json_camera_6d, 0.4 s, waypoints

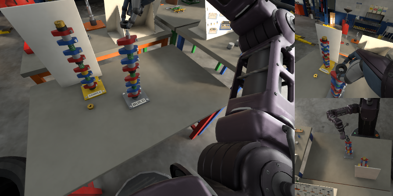R -64 -234 384, -44 72 53, -48 -69 55, 16, tips 13 21 104, 14 60 105, 6 38 53, -8 36 47, -18 35 43. Base. Head -28 52. Camera 1265, 0 -61 -79
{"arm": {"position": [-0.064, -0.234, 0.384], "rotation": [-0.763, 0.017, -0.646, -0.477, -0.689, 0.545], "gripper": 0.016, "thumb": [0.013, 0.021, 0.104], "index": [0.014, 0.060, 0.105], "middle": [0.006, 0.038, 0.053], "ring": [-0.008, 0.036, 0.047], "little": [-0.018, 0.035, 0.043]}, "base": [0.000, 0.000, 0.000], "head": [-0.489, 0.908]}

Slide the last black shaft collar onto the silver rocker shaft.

{"arm": {"position": [-0.063, -0.237, 0.392], "rotation": [-0.764, 0.018, -0.645, -0.473, -0.695, 0.542], "gripper": 0.001, "thumb": [0.014, 0.040, 0.098], "index": [0.016, 0.040, 0.099], "middle": [0.006, 0.037, 0.053], "ring": [-0.008, 0.036, 0.046], "little": [-0.018, 0.035, 0.043]}, "base": [0.000, 0.000, 0.000], "head": [-0.488, 0.908]}
